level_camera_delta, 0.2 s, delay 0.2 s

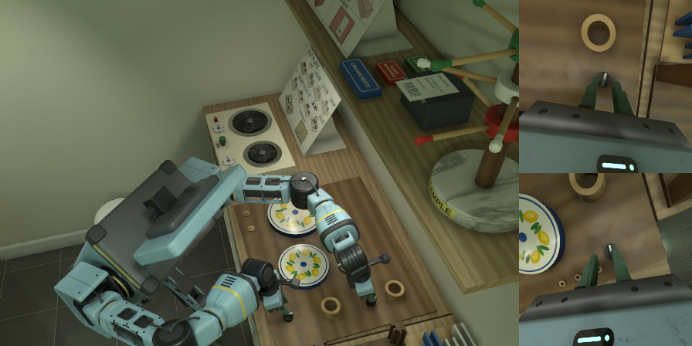R 0 1354 782, 35 94 3, 5 1 -100, 26. L 267 1353 814, 34 94 2, 6 -1 -100, 26. Base. Camera 1420, -4 70 71, 100 6 0

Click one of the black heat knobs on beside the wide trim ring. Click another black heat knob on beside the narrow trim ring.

R504513491500499500500 L504514502500507501500 B500500500
